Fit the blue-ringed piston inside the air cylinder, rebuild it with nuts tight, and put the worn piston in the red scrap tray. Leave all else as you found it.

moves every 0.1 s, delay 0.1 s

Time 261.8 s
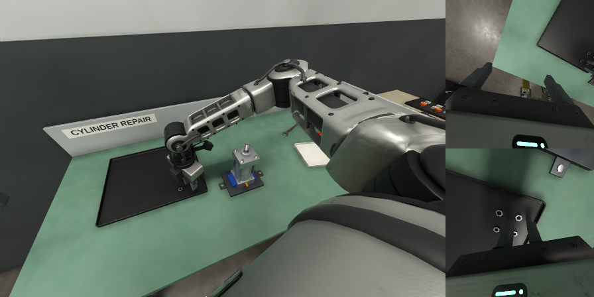C546 R473616319500600500578500437026e538535336 L399559268500600500583500555110e393488198 E467545

hold
hold
R500500500500500500474
hold
hold
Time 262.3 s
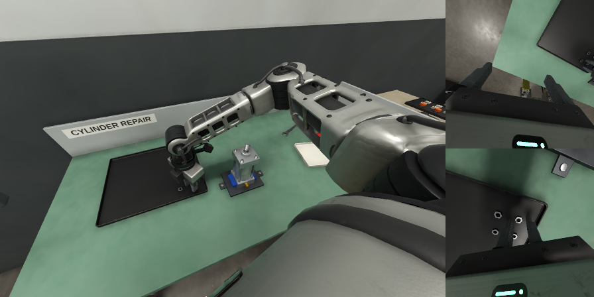C546 R473618319500600500578500438014e538536336 L399559268500600500583500555110e393488198 E467545

hold
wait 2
R501487500
R504473500500498500500
R514463500500488500500
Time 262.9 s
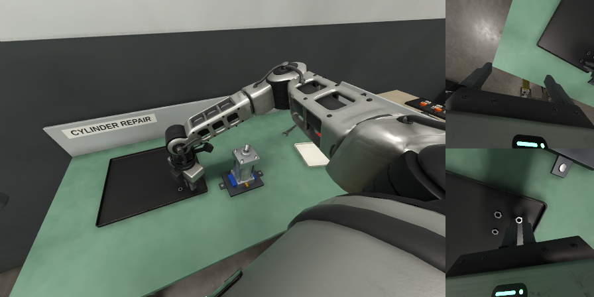C546 R473616319500600500578500438012e538535336 L399559268500600500583500555110e393488198 E467545

R526460500500476500500
R535458500500468500500
R540458499500465500500e544476494
R542458499500464499500
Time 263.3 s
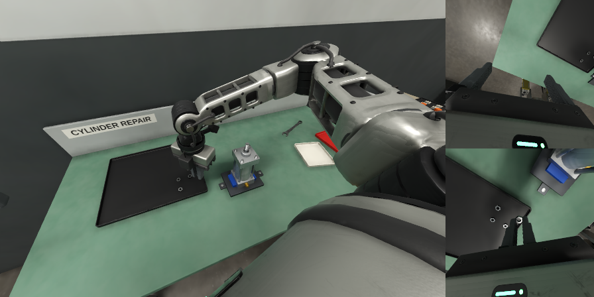C546 R483599319499600500593501464012e551526336 L399559268500600500583500555110e393488198 E467545

R542459499500463499500
R541460499500464499500
R540461499500465499500
R535466500499469499500
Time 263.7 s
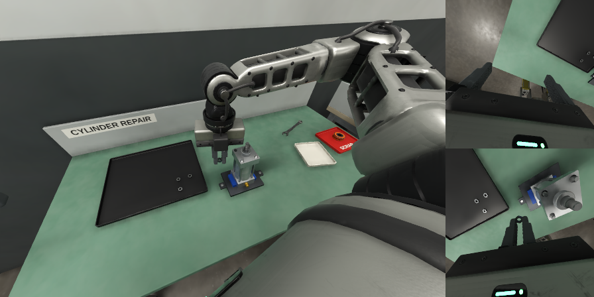C546 R498583319499600501599501511012e572519331 L399559268500600500583500555110e393488198 E467545

R529473500499474499500
R522488500500480499500
R515502500500486499500e515502492
R508515500500493499500
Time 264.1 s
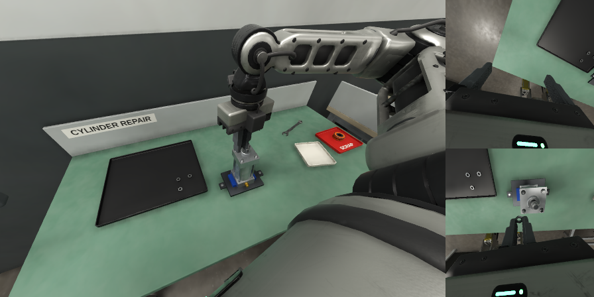C546 R513570319500600500584500554012e585519325 L399559268500600500583500555110e393488198 E467545

R503522500500498500500
R501522500
R500516501
R500509500
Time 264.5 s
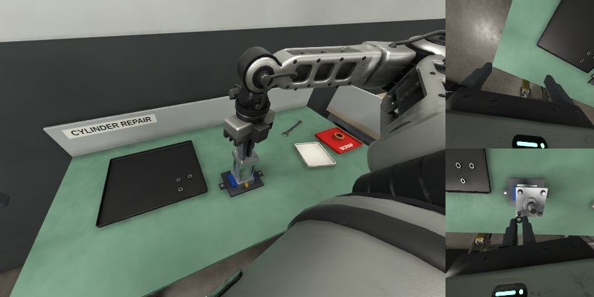C546 R516577319500600500581500559012e588522324 L399559268500600500583500555110e393488198 E467545

hold
hold
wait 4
R499501500
R499504500
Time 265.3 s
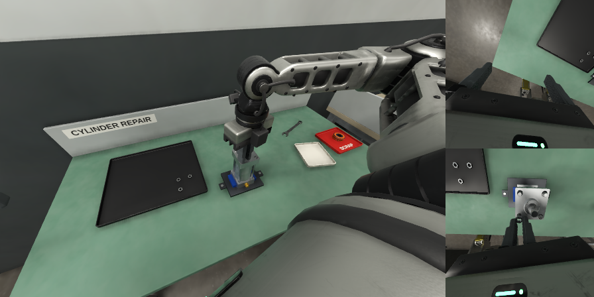C546 R516580319500600500581500559012e588523324 L399559268500600500583500555110e393488198 E467545

R500506500
R500506501
R500504500
R500502500
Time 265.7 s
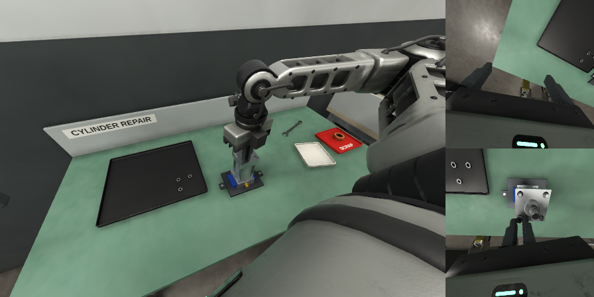C546 R516582319500600500581500559012e587524324 L399559268500600500583500555110e393488198 E467545

R500500500
hold
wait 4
R499500500500523500500
R498501500500546500500
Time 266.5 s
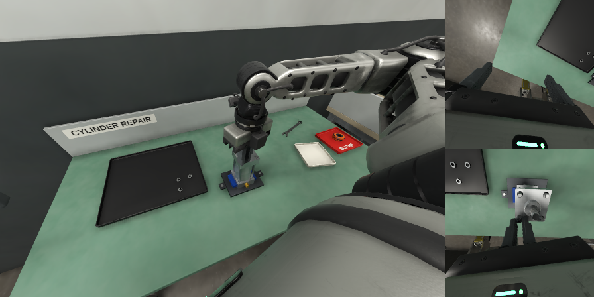C546 R516582319500600500583500556012e587524324 L399559268500600500583500555110e393488198 E467545

R497501500500556500500
R497501500500556500500e497498502
R497501501500556500500
R498501501500557500500
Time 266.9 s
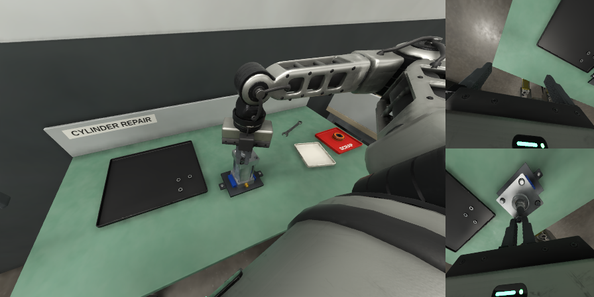C546 R515583319500600500599500488012e586524325 L399559268500600500583500555110e393488198 E467545

R498501502500557500500e498497500
R498501502500556500500
R499501502500556500500
R499501502500553500500
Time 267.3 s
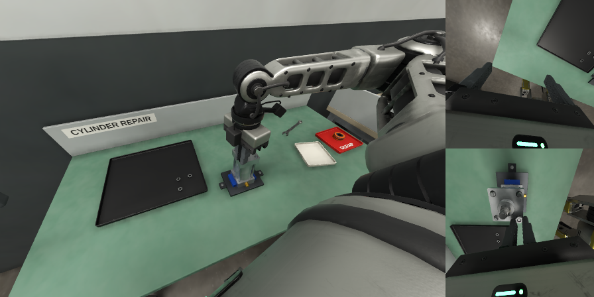C546 R514582319500600500549500413012e586522325 L399559268500600500583500555110e393488198 E467545

R500501502500534500500
R500501501500508500510
R500501499500479500508
R501500498500456500500e499499500
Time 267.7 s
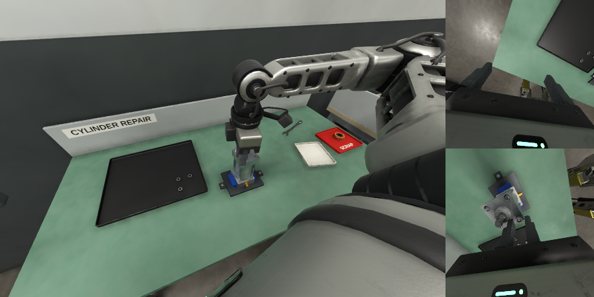C546 R514582320500600500517500401022e586523325 L399559268500600500583500555110e393488198 E467545

R501499498500445500500
R501500498500443500500
R502501499500443500500
R503500499500444500500e503499498
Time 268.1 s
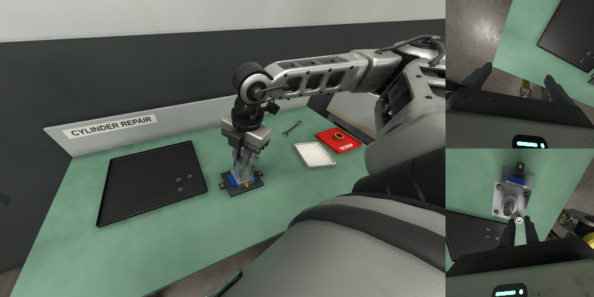C546 R514583319500600500576500435020e586523325 L399559268500600500583500555110e393488198 E467545

R502500499500444500500
R502499500500444500500
R503500501500443500500
R502500501500447500500e503501499
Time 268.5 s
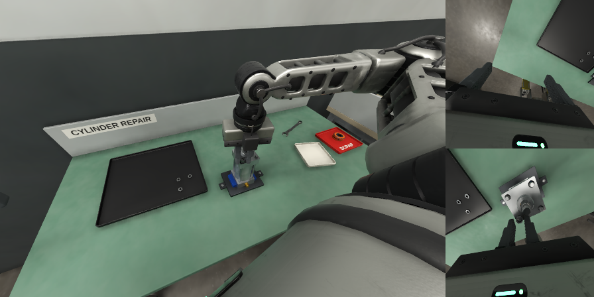C546 R515582319500600500597500523020e587524325 L399559268500600500583500555110e393488198 E467545

R501500500500467500500
R500500500500492500480
R499501500500521500500
R498500499500544500500
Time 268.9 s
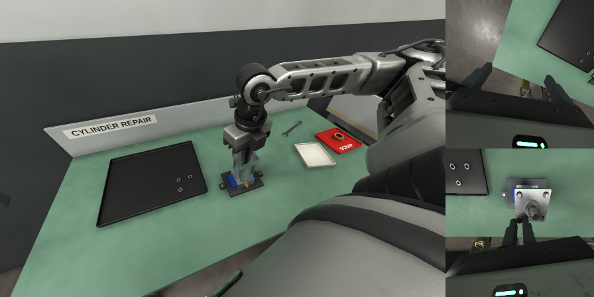C546 R516583319500600500584500554012e587525324 L399560268500600500583500555110e393488198 E467545

R498500499500555500500e497497501
R497500500500556500500
R497500500500556500500
R497500501500557500500
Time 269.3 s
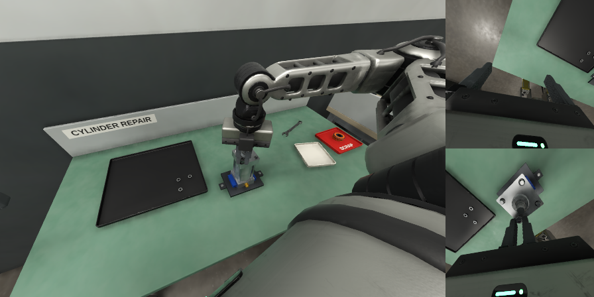C546 R515583319500600500598500478012e586524325 L399559268500600500583500555110e393488198 E467545

R498500501500557500500e499498501
R498500502500556500500
R498500502500556500500
R499500502500553500500e498498500
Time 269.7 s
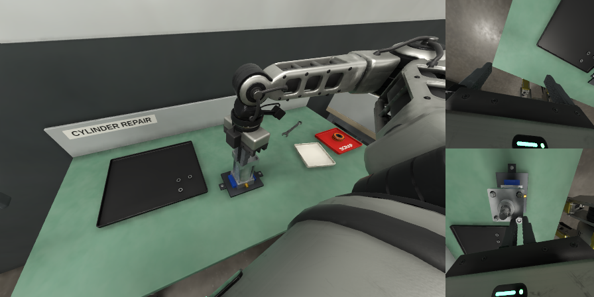C546 R514583319500600500549500413012e585524325 L399560268500600500583500555110e393488198 E467545

R499500501500533500500
R499500500500508500510
R500500499500479500508
R501500498500456500500
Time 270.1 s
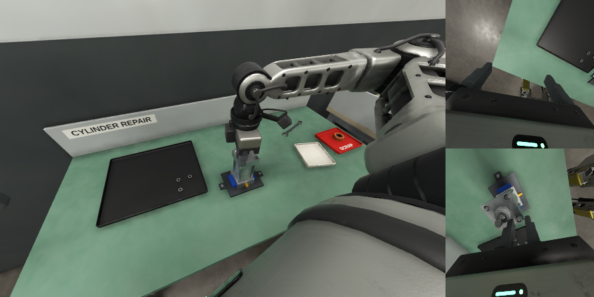C546 R513583320500600500517500401022e585523325 L399560268500600500583500555110e393488198 E467545

R502500498500445500500
R502500499500444500500e501500499
R501500499500444500500
R501500499500443501500
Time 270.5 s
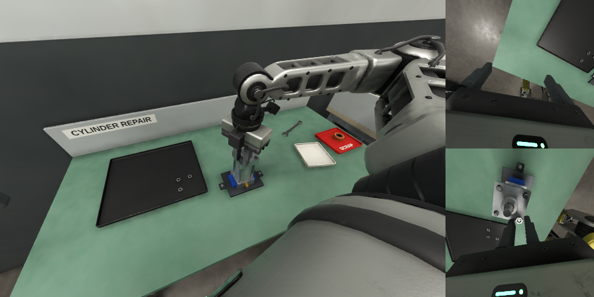C546 R514583319500600500576500435020e586524325 L399559268500600500583500555110e393488198 E467545

R503500499500443500500e503500498
R503500500500444500500
R502500500500444500500
R502501501500447500500
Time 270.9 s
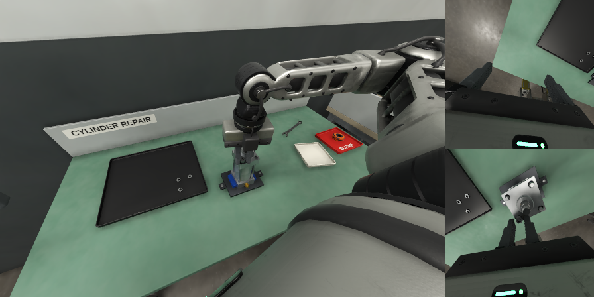C546 R515583319500600500597500523020e587524325 L399559268500600500583500555110e393488198 E467545

R502500501500466500500
R501500500500492500480
R499500499500522500500e499496500
R498500499500544500500
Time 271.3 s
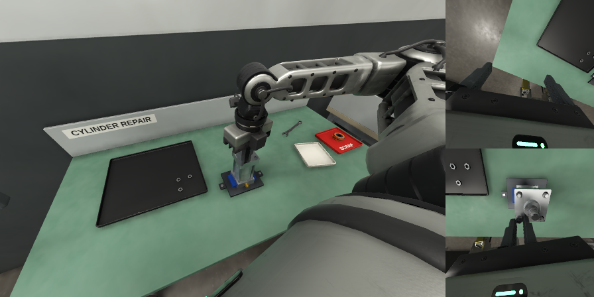C546 R515583319500600500584500554012e588525324 L399559268500600500583500555110e393488198 E467545

R497500500500554500500
R497500500500557500500
R497500501500557500500e497497502
R498500501500556500500
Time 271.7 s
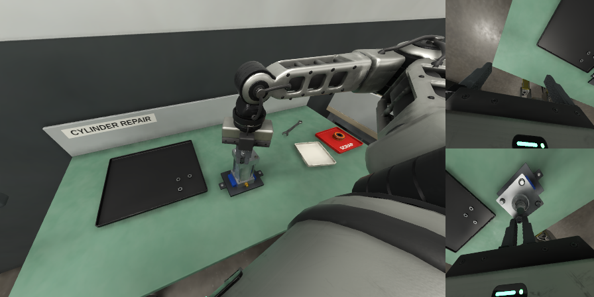C546 R514582319500600500597500478012e586524325 L399559268500600500583500555110e393488198 E467545

R498500501500556500500
R498500502500557500500
R498500502500557500500e500496500
R499500502500553500510
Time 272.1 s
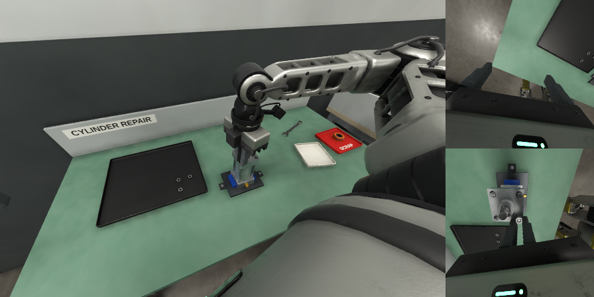C546 R514583319500600500549500413012e586524325 L399559268500600500583500555110e393488198 E467545

R499500502500533500508
R500500501500512500500
hold
hold
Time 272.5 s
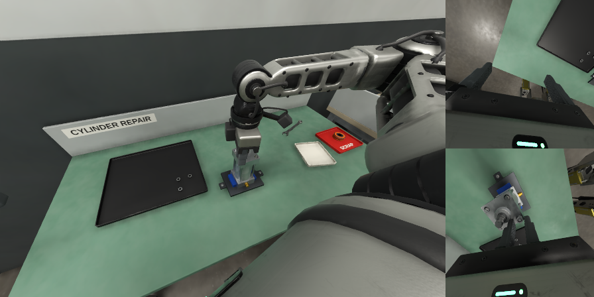C546 R514582320500600500510500401020e585522325 L399559268500600500583500555110e393488198 E467545

hold
R500500498500476500500
R500500497500453500500
R501501498500444500500
R502500499500444500500e502499499
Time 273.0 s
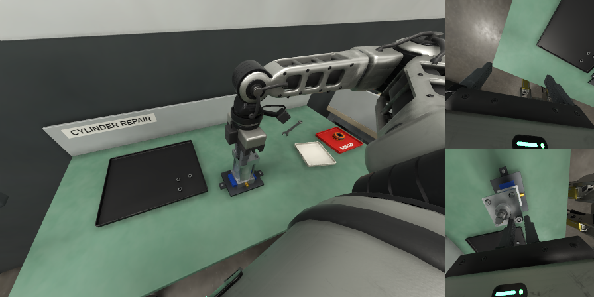C546 R514582319500600500543500410020e585523325 L399559268500600500583500555110e393488198 E467545

R502500499500444500500
R502500499500444501500
R502500499500443500500
R503500499500443500500e502498498
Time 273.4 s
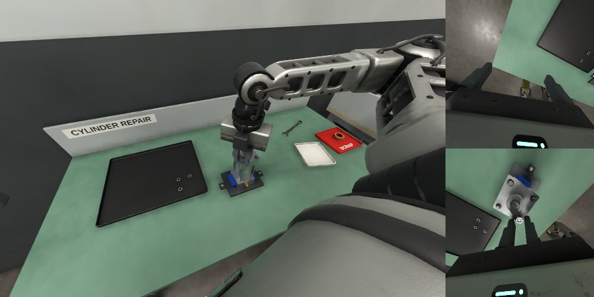C546 R514583319500600500596500471020e586523325 L399559268500600500583500555110e393488198 E467545

R502500500500444500500
R502500501500448500500
R502500501500467500500
R500500501500491500480
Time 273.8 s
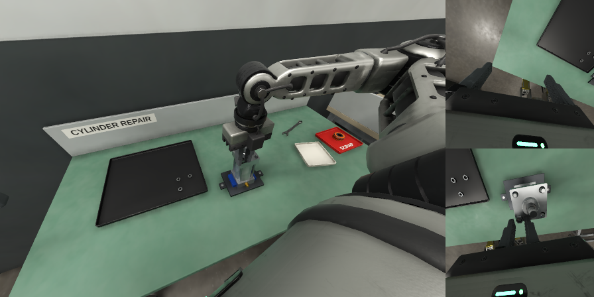C546 R515582319500600500587500550020e587523324 L399559268500600500583500555110e393488198 E467545

R499500499500521500500
R498500499500544500500
R498500499500555500500
R497500500500557500500e497496502
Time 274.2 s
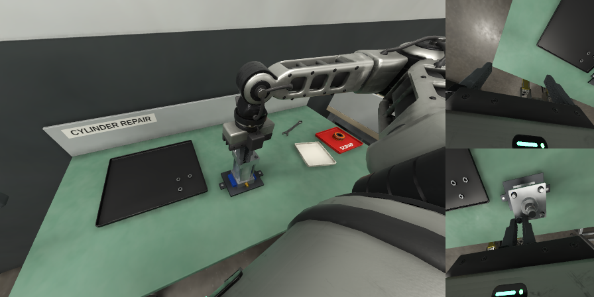C546 R515582319500600500595500530012e587524324 L399559268500600500583500555110e393488198 E467545

R497500500500556500500
R497500501500556500500
R498500501500557500500
R498500501500557500500e499499501
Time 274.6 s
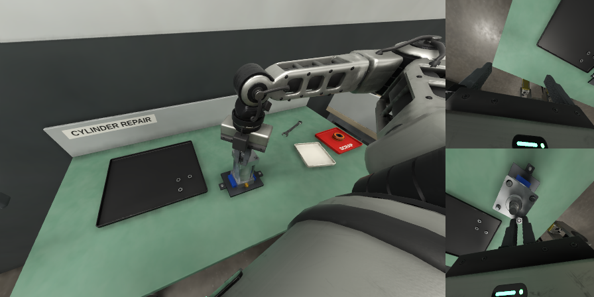C546 R514583319500600500591500459012e586524325 L399559268500600500583500555110e393488198 E467545

R498500502500556500500
R499500502500552500500
R499500501500533500500
R499500500500509500510
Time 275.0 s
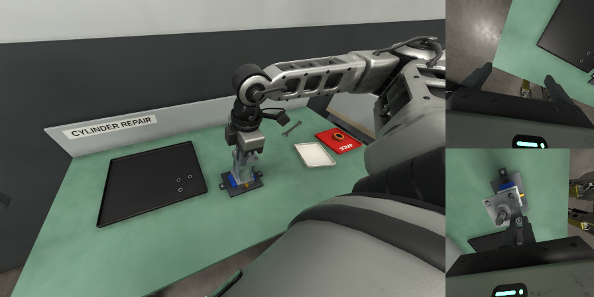C546 R514584320500600500531500405012e585524325 L399560268500600500583500555110e393488198 E467545

R500500499500479500508e501496499
R501500498500456500500
R501500498500445500500
R502500498500443500500
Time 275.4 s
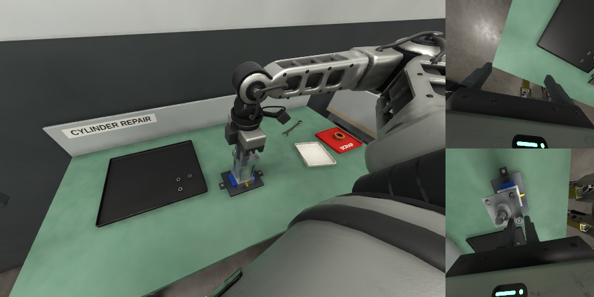C546 R514582319500600500543500410020e586522325 L399559268500600500583500555110e393488198 E467545

R502500499500444500500
R502500499500444500500e501500499
R502500499500443500500
R502500500500443500500
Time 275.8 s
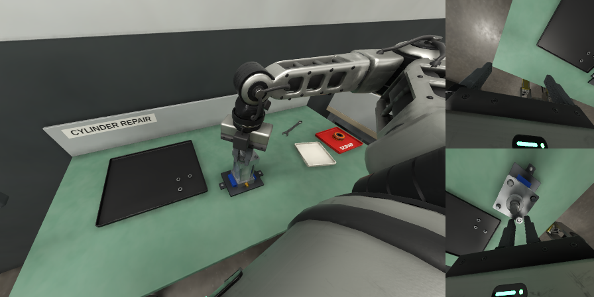C546 R514583319500600500596500471020e586524325 L399559268500600500583500555110e393488198 E467545

R503501500500444500500e503500498
R502500501500448500500
R501500501500467500500
R500500500500491500480
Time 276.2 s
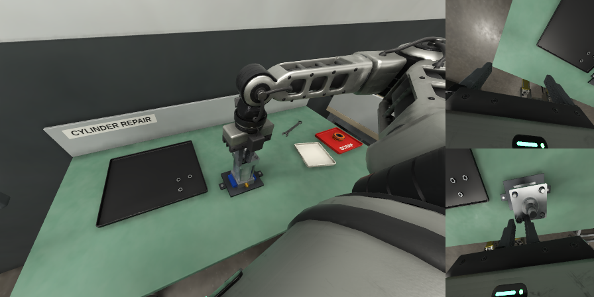C546 R515583319500600500587500550020e587524324 L399559268500600500583500555110e393488198 E467545

R499500500500521500500
R498500499500544500500
R498500499500555500500e497497501
R497500500500557500500
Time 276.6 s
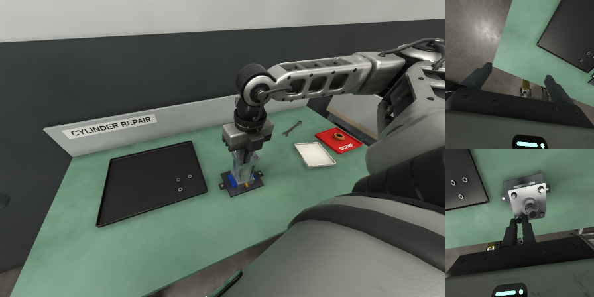C546 R515583319500600500592500539012e587524324 L399559268500600500583500555110e393488198 E467545

R497500500500557500500
R497500501500556500500
R498500501500556500500e499498501
R498500501500556501500
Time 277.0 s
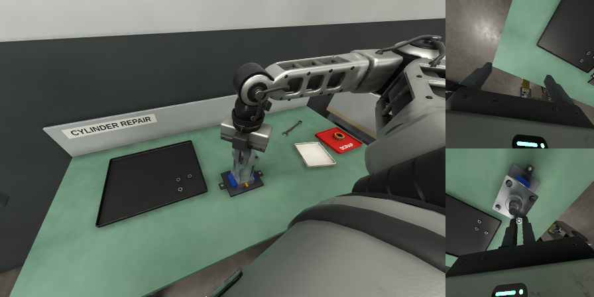C546 R514583319500600500586500449012e586524325 L399559268500600500583500555110e393488198 E467545

R498500502500557500500
R499500502500553500500
R499500501500533500500
R499500500500508500510e500496500
